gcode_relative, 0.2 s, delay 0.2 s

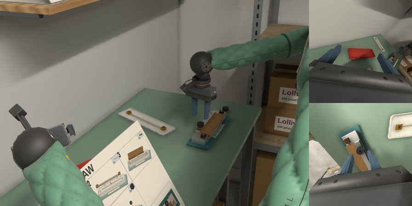R 544 -376 926, 0 0 -100, 97 -23 0, 41. L 719 269 1129, 58 -72 -38, -70 -68 22, 110. Base. Camera 116 865 1584, 41 -81 -42, -90 -44 -3

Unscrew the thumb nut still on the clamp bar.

T1 G91 G1 X0.2 Y0.5 Z-15.8
